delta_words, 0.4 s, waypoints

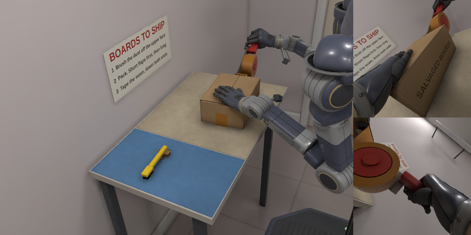R 269 642 1510, -90 28 33, -42 -76 -50, 0, tips 45 62 107, 20 37 112, 6 29 81, -16 17 73, -22 25 83. L 160 743 1102, -17 88 43, 35 47 -81, 30, tips 56 -104 74, 26 -143 97, 5 -154 101, -18 -145 97, -40 -123 85. Base. Camera 788, -5 57 82, 100 9 0

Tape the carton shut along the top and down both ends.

R left 3 up 14 near 4 tipnear 1t498512492i500498499m500501498r497497493l507501499 L left 1 down 10 near 1 tipnear 2 close 1t501501501i502502502m499501501r501501501l500500500 B500500500
